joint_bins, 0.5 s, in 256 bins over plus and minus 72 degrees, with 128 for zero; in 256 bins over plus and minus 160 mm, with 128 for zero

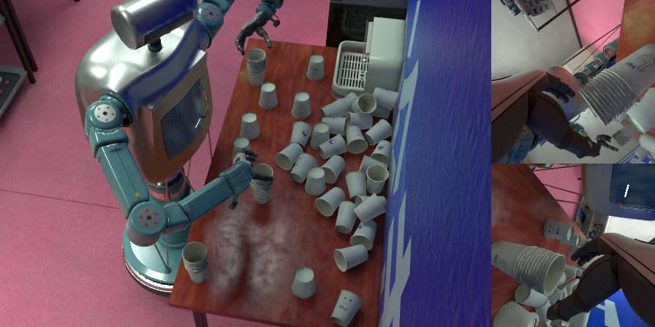R joints 77 37 -92 110 -68 38 59, 388 29 163, 40 66 -64, -88 46 -7, 84, tips 15 -3 125, 21 96 126, 4 97 126. L joints 67 104 -136 69 -9 106 -78, 90 497 163, 66 -73 -21, 75 65 11, 84, tips 15 3 124, 21 -96 125, 4 -96 126. Torso joints 298. Base. Camera 977 -943 1614, -34 52 -78, 85 52 -3

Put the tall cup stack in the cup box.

129 145 133 139 135 135 122 224 128 128 128 128 128 128 128 128 128 108 138 165 163 135 113 176 223 128 128 128 128 128 128 128 128 128 128 128 128 128
